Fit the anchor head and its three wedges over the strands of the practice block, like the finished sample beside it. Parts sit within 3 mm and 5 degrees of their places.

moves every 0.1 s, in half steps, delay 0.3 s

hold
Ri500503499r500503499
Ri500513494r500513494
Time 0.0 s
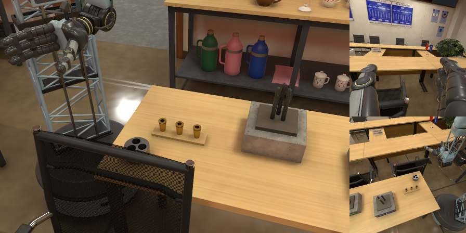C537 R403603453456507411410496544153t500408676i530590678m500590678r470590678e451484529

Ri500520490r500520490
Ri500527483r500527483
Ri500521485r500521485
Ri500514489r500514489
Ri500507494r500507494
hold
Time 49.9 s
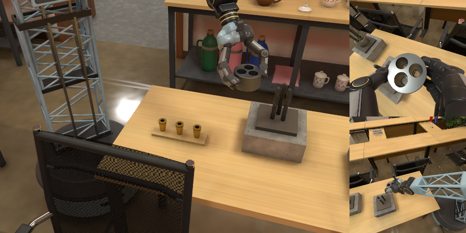C537 R553634480527571435404521483079t500450676i530539678m500552678r470545678e490512605

R579486511499498498500
R559490507
R537490503499498498500
R513490500
hold
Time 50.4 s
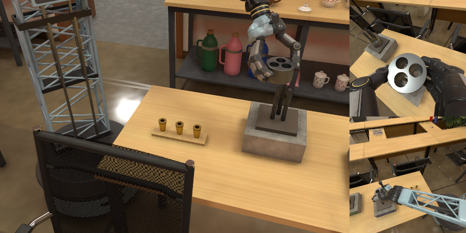C537 R578630484528571436404520480079t500450676i530539678m500552678r470545678e496536615

hold
hold
hold
hold
hold
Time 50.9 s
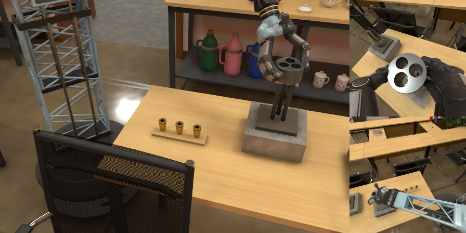C537 R583630484529571436404521480079t500450676i530539678m500552678r470545678e497540614

R497488503
hold
R495484504
hold
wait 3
R495496497501502502500
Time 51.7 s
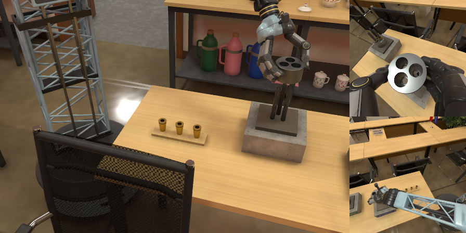C537 R583630484529571436404521480079t500450676i530539678m500552678r470545678e497539614

R491504492499502503500
R493510492499502503500
R495510497
R496510501500502500500
R494508502
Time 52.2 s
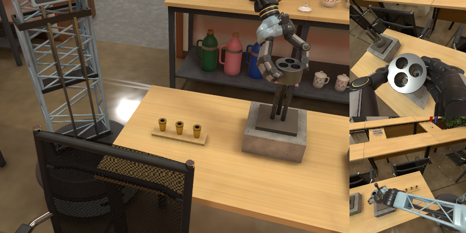C537 R583631483528571435404520480079t500450676i530539678m500552678r470545678e497542614

R496500501
hold
hold
hold
R497490503
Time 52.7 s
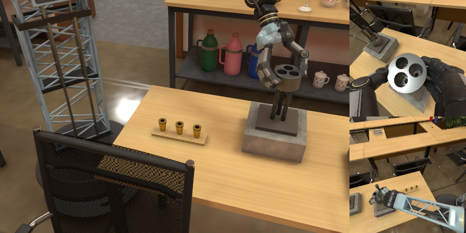C537 R583636482527571435404519482079t500450676i530539678m500552678r470545678e498546613

hold
hold
hold
R497496503
R497504503
R495508504
